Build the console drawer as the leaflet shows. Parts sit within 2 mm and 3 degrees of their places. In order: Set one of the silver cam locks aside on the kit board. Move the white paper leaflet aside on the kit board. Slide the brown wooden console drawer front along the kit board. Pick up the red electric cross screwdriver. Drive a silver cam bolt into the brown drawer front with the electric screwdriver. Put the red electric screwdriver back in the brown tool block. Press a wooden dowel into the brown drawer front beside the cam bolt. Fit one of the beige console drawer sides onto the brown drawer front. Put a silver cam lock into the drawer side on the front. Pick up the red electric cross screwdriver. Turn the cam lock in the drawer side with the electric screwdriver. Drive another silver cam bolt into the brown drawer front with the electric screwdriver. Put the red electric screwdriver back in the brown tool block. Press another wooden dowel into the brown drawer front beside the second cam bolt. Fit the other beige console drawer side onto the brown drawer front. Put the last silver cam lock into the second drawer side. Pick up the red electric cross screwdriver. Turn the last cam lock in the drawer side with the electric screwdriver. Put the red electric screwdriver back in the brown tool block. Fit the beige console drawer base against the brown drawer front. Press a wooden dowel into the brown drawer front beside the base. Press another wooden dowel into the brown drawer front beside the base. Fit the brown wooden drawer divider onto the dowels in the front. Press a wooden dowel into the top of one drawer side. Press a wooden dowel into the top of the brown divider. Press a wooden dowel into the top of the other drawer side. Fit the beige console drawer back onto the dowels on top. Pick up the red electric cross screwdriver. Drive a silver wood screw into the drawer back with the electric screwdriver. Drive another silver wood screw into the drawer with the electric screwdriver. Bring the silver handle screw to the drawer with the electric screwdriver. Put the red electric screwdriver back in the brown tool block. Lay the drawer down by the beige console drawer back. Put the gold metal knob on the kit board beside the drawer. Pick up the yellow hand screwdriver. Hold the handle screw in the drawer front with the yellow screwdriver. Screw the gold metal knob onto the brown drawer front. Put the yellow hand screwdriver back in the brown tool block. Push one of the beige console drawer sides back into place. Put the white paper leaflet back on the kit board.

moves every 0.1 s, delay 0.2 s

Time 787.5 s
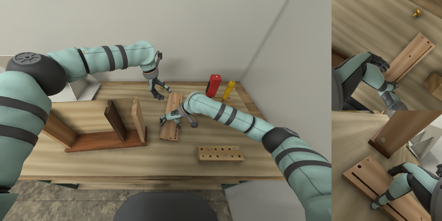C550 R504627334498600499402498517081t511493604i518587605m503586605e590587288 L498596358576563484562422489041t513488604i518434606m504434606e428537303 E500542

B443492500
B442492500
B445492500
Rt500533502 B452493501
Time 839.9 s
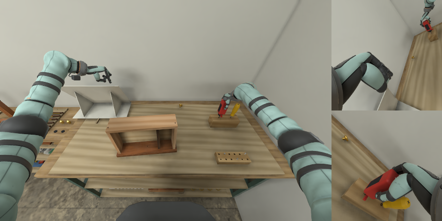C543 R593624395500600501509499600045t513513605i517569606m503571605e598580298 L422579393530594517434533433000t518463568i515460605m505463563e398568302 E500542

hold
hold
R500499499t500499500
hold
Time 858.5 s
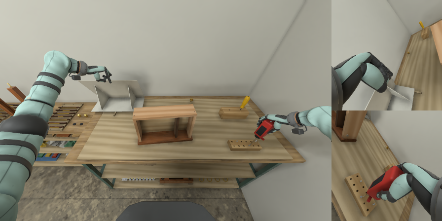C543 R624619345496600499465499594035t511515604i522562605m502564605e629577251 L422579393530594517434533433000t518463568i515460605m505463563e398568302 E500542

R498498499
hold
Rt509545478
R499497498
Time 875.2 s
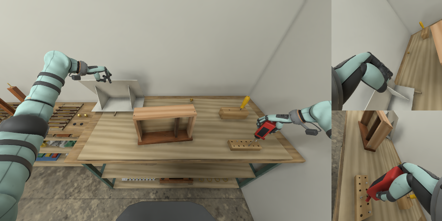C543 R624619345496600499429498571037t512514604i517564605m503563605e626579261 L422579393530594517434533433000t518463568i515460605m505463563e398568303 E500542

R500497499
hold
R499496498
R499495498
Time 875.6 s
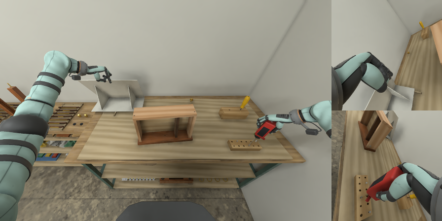C543 R624619345495600499429498571037t512514604i517564605m503563606e626579260 L422579393530594517434533433000t518463568i515460605m505463563e398568303 E500542

R499494499
R499494499
R499494499
R499494499
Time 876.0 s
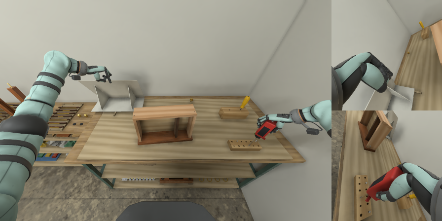C543 R624618344495600499429498571037t512514604i517564605m503563606e626579260 L422579393530594517434533433000t518463568i515460605m505463563e398568302 E500542

R498493498
R498492498
R499491499
R499490499
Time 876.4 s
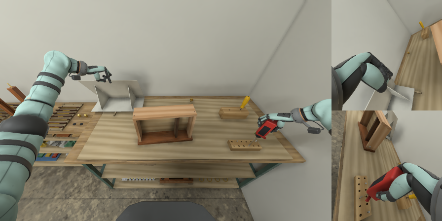C543 R624616344496600499429498571037t512514604i517564605m503563606e626578260 L422579393530594517434533433000t518463568i515460605m505463563e398568302 E500542

R499487498
R499484498
R499483499
R499482499
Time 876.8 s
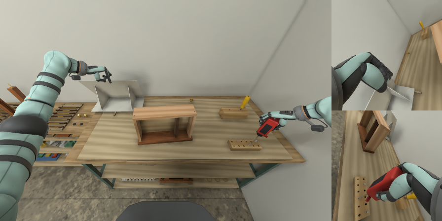C543 R624613344495600499429498571037t512514604i517564605m503563606e627576260 L422579393530594517434533433000t518463568i515460605m505463563e398568302 E500542

R498482499
R499484498
R499489498
hold
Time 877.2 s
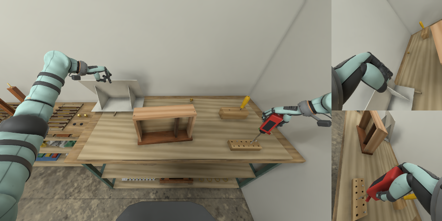C543 R624606344496600499429498571037t512514604i517564605m503563606e628572260 L422579393530594517434533433000t518463568i515460605m505463563e398568302 E500542

hold
R499497499
R498495499 L501499498
R494483500 L511502496500501501500
R488471501 L523506495500502503500
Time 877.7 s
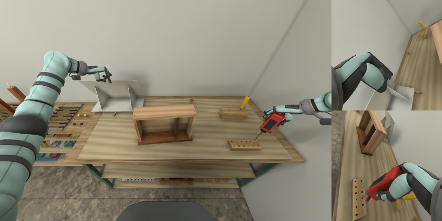C543 R624605344495600499429498571037t512514604i517564605m503563606e628572260 L422579393530594517434533433000t518463568i515460605m505463563e398568302 E500542

R475469504 L535508493501503505500
R462471508500501500500 L543510492501504506500
R456473510 L545512492500505506500
R455473511500501500500 L546512492500505505500
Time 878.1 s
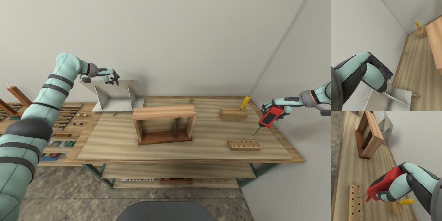C543 R614593347496600498430498571037t512514604i517564605m503563606e628567263 L437583391524596517429529436000t518463568i515460605m505463563e400573302 E500542

R455474511500501501500 L547511492501505505500
R454474510500501501500 L547512492501504506500
R454473509500501501500 L547512492500504506500
R455473509500502500500 L546511492500505506500
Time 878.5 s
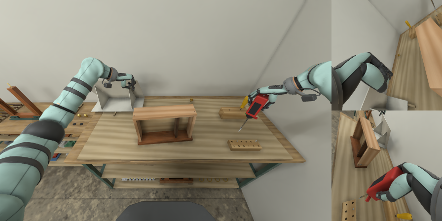C543 R597584352496600498431499572037t512514604i517564605m503563606e627564268 L455588388517597516423523441000t518463568i515460605m505463563e405575304 E500542

R454474510 L547511491501505506500
R455474511500501501500e482495530 L547511491501504506500
R455474510500501501500 L546511492501504506500
R454474510 L546511492500505506500
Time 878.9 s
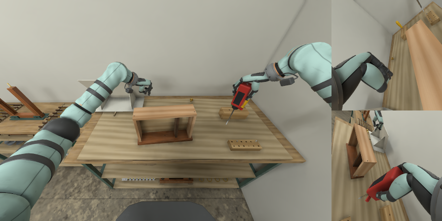C543 R577574357496600497432499573037t512514604i517564605m503563606e622560278 L476594385508598516417515446000t518463568i515460605m505463563e415577308 E500542

R455474510500501500500 L543510492500504505500
R455473509 L539509493501503505500
R455473509501501501500t502521495 L530507494501503504500
R455474509501502501500 L519504495501502502500
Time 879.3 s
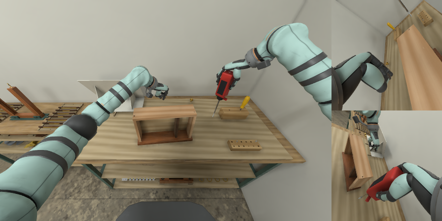C543 R558564362496600496433500574037t512514604i517564605m503563606e612555291 L496600382500599515413508451000t518463568i515460605m505463563e428576311 E500542

R459479508 L508501496
R465486507 L501498497500501500500
R479499503 L499498498
R492510500
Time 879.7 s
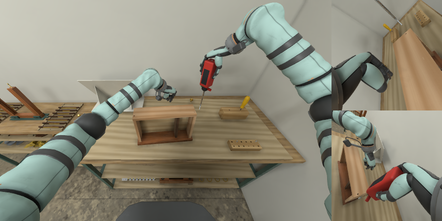C543 R540555366495600497435499576037t513514604i517564605m503563606e600548302 L504602381497599516411505454000t518463568i515460605m505463563e435576312 E500542

R500509499
hold
R501498498500501500500
hold
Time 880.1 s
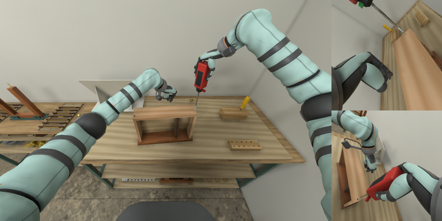C543 R536558367495600497435499576037t513514604i517564605m503563606e598549304 L504602381497599516411505454000t518463567i515460605m505463563e436576312 E500542

hold
hold
hold
R499498498 L498498498
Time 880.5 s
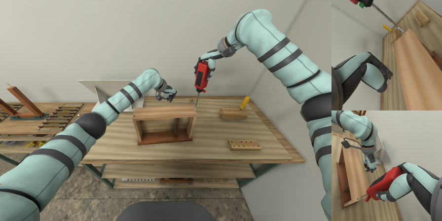C543 R536558367495600497435499576037t513514604i517564605m503563606e598549304 L504602381497599516411505454000t518463568i515460605m505463563e436576312 E500542

hold
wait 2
R499498498
R499500499
R499501499
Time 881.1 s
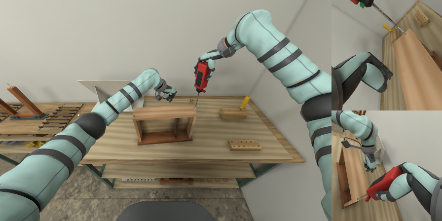C543 R536558367495600497435499576037t513514604i517564605m503563606e598549304 L504602381497599516411505454000t518463568i515460605m505463563e436576312 E500542

R500501499
R500500499
R499500498
R499500498
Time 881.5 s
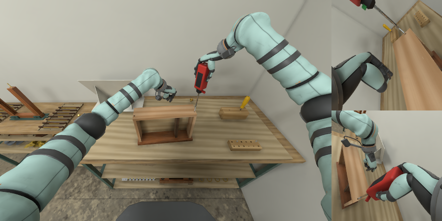C543 R537560367495600497435499576037t513514604i517564605m503563606e598550303 L504602381497599516411505454000t518463568i515460605m505463563e436576312 E500542

R499500498
R499500498
R499500499
R499500499
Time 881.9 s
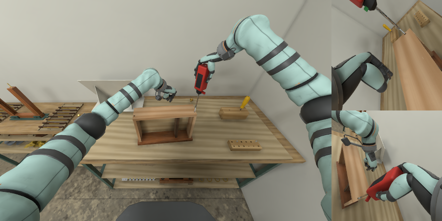C543 R537561367495600497435499576037t513514604i517564605m503563606e598551303 L504602381497599516411505454000t518463568i515460605m505463563e436576312 E500542

R499500498
R499500498
R499500498
R499500498
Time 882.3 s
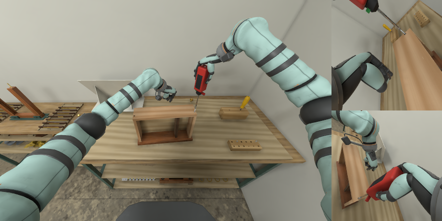C543 R537562367495600497435499576037t513514604i517564605m503563606e598552303 L504602381497599516411505454000t518463568i515460605m505463563e436576312 E500542

R499500498
R498501498
hold
R499499499
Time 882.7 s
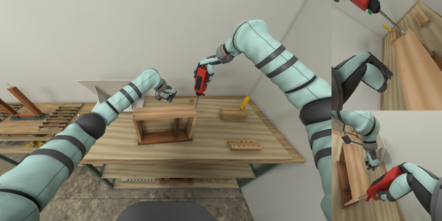C543 R537563367495600497435499576037t513514604i517564605m503563606e599553303 L504602381497599516411505454000t518463568i515460605m505463563e436576312 E500542

R499499499
R499499498
hold
R499498498
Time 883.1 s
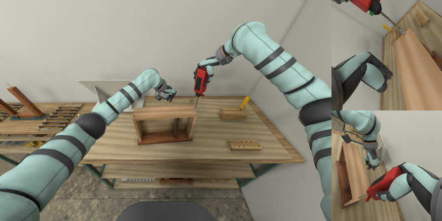C543 R537565367495600497435499576037t513514604i517564605m503563606e599553303 L504602381497599516411505454000t518463568i515460605m505463563e436576312 E500542

hold
R499498498
hold
R499498499
hold
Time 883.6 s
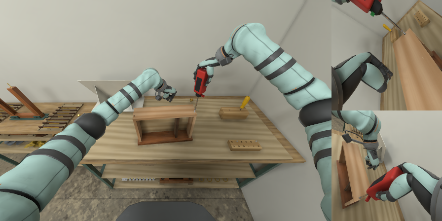C543 R537565367495600497435499576037t513514604i517564605m503563606e599553303 L504602381497599516411505454000t518463568i515460605m505463563e436576312 E500542

R499499498
hold
hold
hold
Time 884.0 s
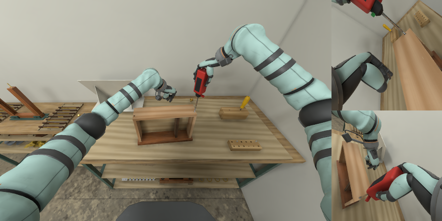C543 R537565367495600497435499576037t513514604i517564605m503563606e599554303 L504602381497599516411505454000t518463568i515460605m505463563e436576312 E500542

hold
R499500499
hold
R499501498
L499498499
R499502499
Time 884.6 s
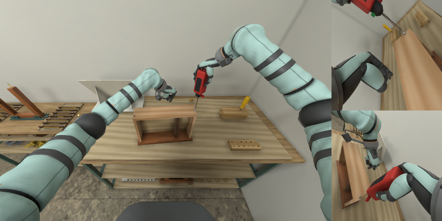C543 R537566368495600497435499576037t513514604i517564605m503563606e599554303 L504602381497599516411505454000t518463568i515460605m505463563e436576312 E500542

hold
hold
hold
hold
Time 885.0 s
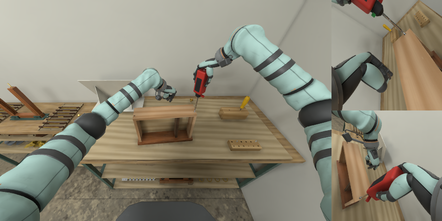C543 R537566368495600497435499576037t512514604i517564605m503563606e599554303 L504602381497599516411505454000t518463568i515460605m505463563e436576313 E500542

hold
hold
hold
R500503499t503533489i499480494m501486495
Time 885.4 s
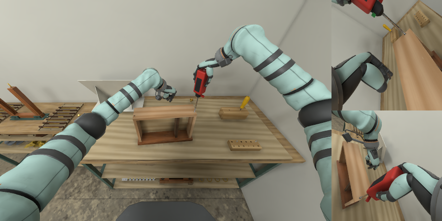C543 R537566368495600497435499576037t512514604i517564605m503563606e599554303 L504602382497599516411505454000t518463568i515460605m505463563e436576312 E500542

R500504499t505545479i500471489m501481493
R500505499t506546478
R500506499t506548476i499469488m501478492
R500506500i495469487
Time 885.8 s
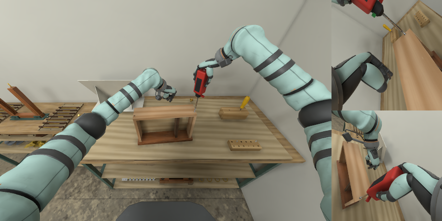C543 R537566368494600497435499576036t512515604i518563605m503563605e599554303 L504602382497599516411505454000t518463568i515460605m505463563e436576313 E500542

R500507500t508547476
hold
R500507501
hold
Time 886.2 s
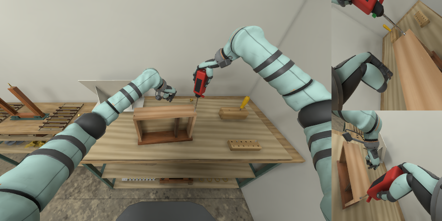C543 R537566368494600497435498576035t510515604i520562605m504564605e599555304 L504602382497599516411505454000t518463568i515460605m505463563e436576313 E500542

R500507500
Rt509548475
R501507500
R501507500
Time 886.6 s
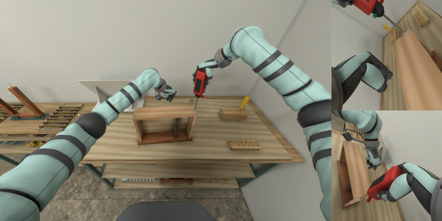C543 R536567368494600497435499576035t510515604i520562605m504564605e599555304 L504602382497599516411505454000t518463568i515460605m505463563e436576313 E500542

hold
R500507500t510548475
R500507500
R500507500
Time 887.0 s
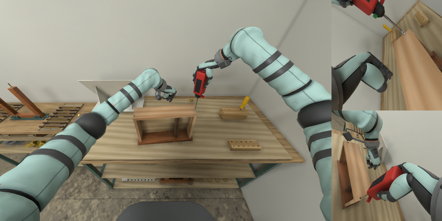C543 R537567368494600497435499576035t511515604i521562605m504564605e599555304 L504602382497599516411505454000t518463568i515460605m505463563e436575313 E500542

R500507500
R500507500
R500507500t511548475
R500508500
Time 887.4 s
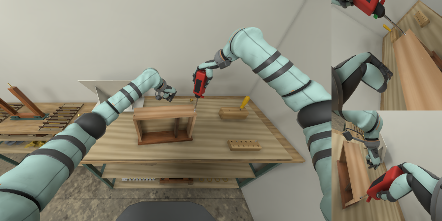C543 R536567368495600497435499576035t511515604i521562605m504564605e599555304 L504602382497599516411505454000t518463568i515460605m505463563e436575313 E500542

hold
Rt506548475i496470488m500479493
hold
hold
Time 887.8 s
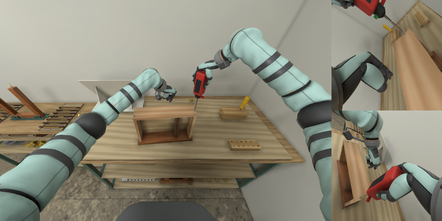C543 R537567368495600497435499576035t512515604i521562605m504563605e599555304 L504602382497599516411505454000t518463568i515460605m505463563e436576313 E500542

hold
R501507500t511547476m498477492
R501507500
hold
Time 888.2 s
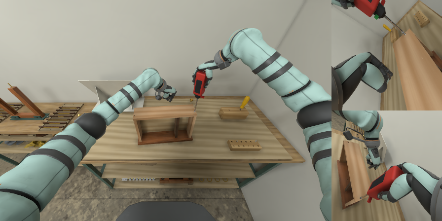C543 R536568368495600497435499576035t508516604i523561605m506564606e599555304 L504602382497599516411505454000t518463568i515460605m505463563e436575313 E500542

Rt512547475
hold
hold
hold
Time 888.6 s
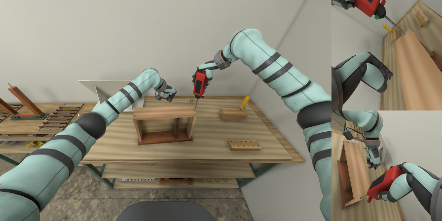C543 R537568368494600497435499576035t509515604i523562605m504564606e599556304 L504602382497599516411505454000t518463568i515460605m505463563e436575313 E500542

hold
hold
hold
Rt512548475i494470488
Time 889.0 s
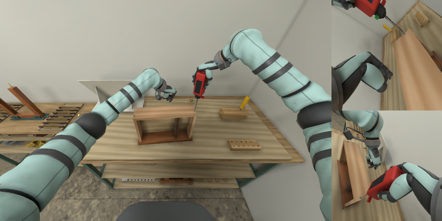C543 R537568368494600497435499576035t510515604i523562605m504564606e599556303 L504602382497599516411505454000t518463568i515460605m505463563e436575313 E500542

hold
hold
R500506500
Rm502480492
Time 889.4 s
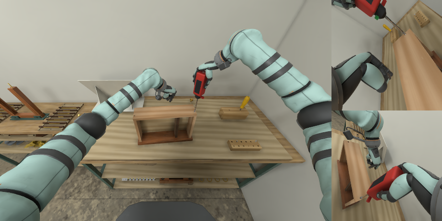C543 R537568368494600497435499576035t512515604i516563605m502563605e599556304 L504602382497599516411505454000t518463568i515460605m505463563e436575313 E500542

hold
hold
hold
hold
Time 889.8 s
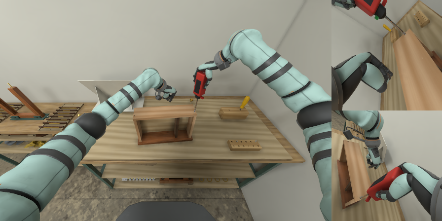C543 R537568368495600497435499576035t513515604i514562605m501562605e599556304 L504602382497599516411505454000t518463568i515460605m505463563e436575313 E500542

Rt507548475m503481493
hold
hold
hold
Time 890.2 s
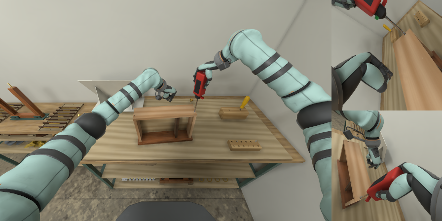C543 R537568368495600497435499576035t513515604i514562605m501562605e599556304 L504602382497599516411505454000t518463568i515460605m505463563e436575313 E500542

hold
Rt507548475i503469488
hold
hold
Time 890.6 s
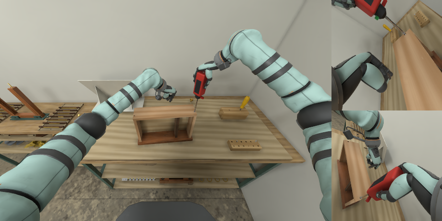C543 R536568368495600497435499576035t512515604i514562605m503562605e599556304 L504602382497599516411505454000t518463568i515460605m505463563e436575313 E500542

hold
hold
hold
hold
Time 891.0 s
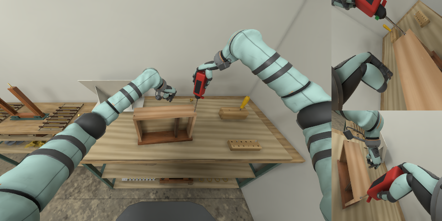C543 R536568368495600497435499576035t510515604i518562605m504564605e599556304 L504602382497599516411505454000t518463568i515460605m505463563e436575313 E500542

hold
hold
hold
hold
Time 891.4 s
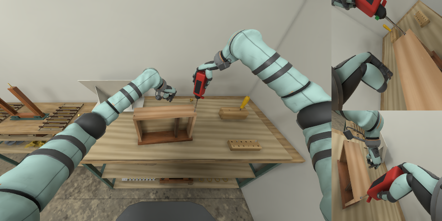C543 R536568368495600497435499576035t510515604i518562605m504564605e599556304 L504602382497599516411505454000t518463568i515460605m505463563e436575313 E500542

hold
hold
hold
hold
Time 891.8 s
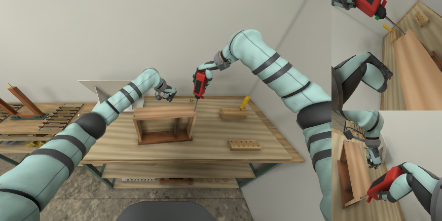C543 R536568368495600497435499576035t509515604i518562605m504564605e599556303 L504602382497599516411505454000t518463568i515460605m505463563e436575313 E500542

hold
Rt510547476m500478492
R500506499
R500507499
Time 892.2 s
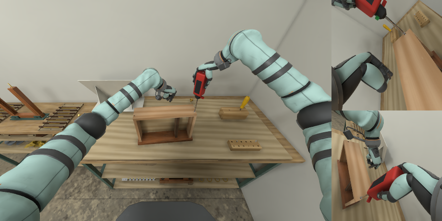C543 R536568368495600497435499576035t509515604i518562605m504564605e599556303 L504602382497599516411505454000t518463568i515460605m505463563e436575313 E500542

R501507500
hold
hold
R500508500
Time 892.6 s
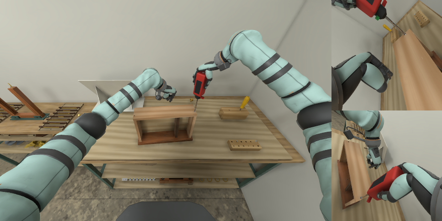C543 R537569368494600497434498576035t509515604i518562605m504564605e600556304 L504602382497599516411505454000t518463568i515460605m505463563e436576313 E500542

hold
hold
hold
hold
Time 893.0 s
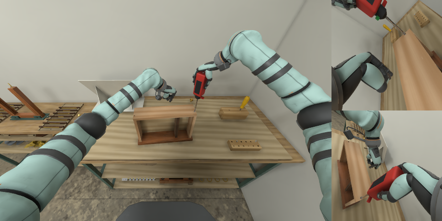C543 R536569368494600497434498575035t509515604i518562605m504564605e600556304 L504602382497599516411505454000t518463568i515460605m505463563e436575313 E500542

hold
hold
R501508501
hold
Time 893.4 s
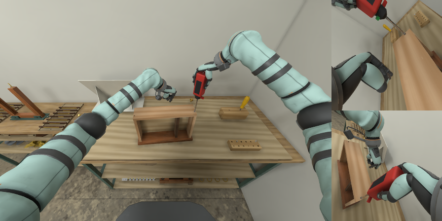C543 R536569368494600497434498575035t509515604i518562605m504564605e600556304 L504602382497599516411505454000t518463568i515460605m505463563e436575313 E500542

hold
hold
hold
hold
